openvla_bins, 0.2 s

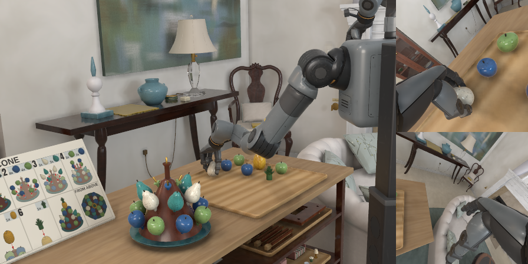R 620 -317 1866, 4 97 23, -4 -22 97, 96, tips 17 -13 122, 29 106 123, 6 107 125, -18 107 121. L 62 158 1992, 4 97 23, 53 17 -83, 40, tips 17 -16 124, 26 -73 125, 6 -72 125, -13 -40 63. Base. Camera 645, -4 -97 -23

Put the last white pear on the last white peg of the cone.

128 128 128 128 128 128 255 128 128 128 128 128 128 128 128 128 128 128 128 121 115 109 123 123 126 67 128 128 128 128 128 128 128 128 128 128 128 127 128 128 128
